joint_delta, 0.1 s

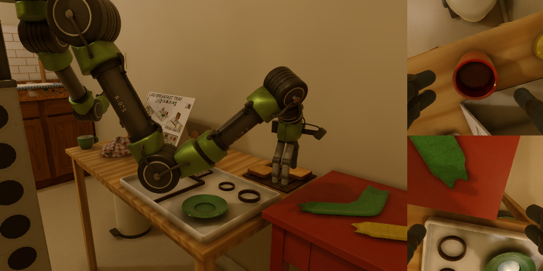R joints 44 18 113 36 -106 135, 462 -499 912, 0 0 -100, -95 -33 0, 107, tips 0 -62 146, 12 62 147, -12 61 147. L joints 47 32 78 37 -92 118, 535 604 843, 0 0 -100, 93 -38 0, 84, tips 0 51 145, 12 -50 147, -12 -50 147. Torso joints 548. Base. Camera -132 -887 1201, 61 75 -27, 77 -63 -2

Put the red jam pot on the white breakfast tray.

R500500499499499500501t500500500i500500500m500500500 L499500492500507496495t500495500i500503500m500503500 B500500500
